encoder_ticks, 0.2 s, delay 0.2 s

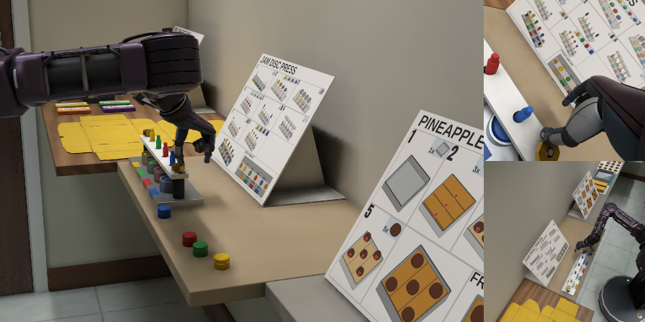R joints 106 56 -115 118 54 -67 84, 509 -204 90, 0 0 -100, 98 -18 0, 29, tips 22 12 104, 13 69 105, 6 37 62, -9 34 55, -18 33 50. Torso joints 579. Base. Camera -424 -1148 463, 72 63 -27, 66 -75 1
3255,2684,737,3396,2663,1286,2998,29,22,12,104,13,69,105,6,37,62,-9,34,55,-18,33,50,579,0,0,2048

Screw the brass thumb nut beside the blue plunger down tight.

3272,2726,721,3441,2654,1281,2996,28,8,12,104,13,69,105,6,37,62,-9,34,55,-18,33,49,578,0,0,2048
